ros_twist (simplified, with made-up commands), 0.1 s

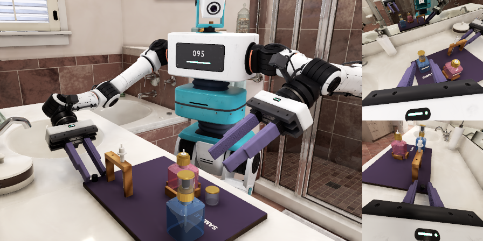R 654 -15 929, 22 83 -52, 97 -26 0, 33. L 633 332 1056, 68 -48 -55, -57 -82 0, 46. Base. Camera 1109 541 1295, -80 -51 -31, -54 84 1

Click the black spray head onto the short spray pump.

right_twist: {linear: {x: 0.001, y: 0.000, z: -0.006}, angular: {x: 0.00, y: 0.00, z: 0.00}}
right_gripper: {position: 0.000}
left_twist: {linear: {x: 0.000, y: 0.000, z: 0.000}, angular: {x: 0.00, y: 0.00, z: 0.00}}
left_gripper: {position: 0.046}
cmd_vel: {linear: {x: 0.000, y: 0.000}, angular: {z: 0.00}}
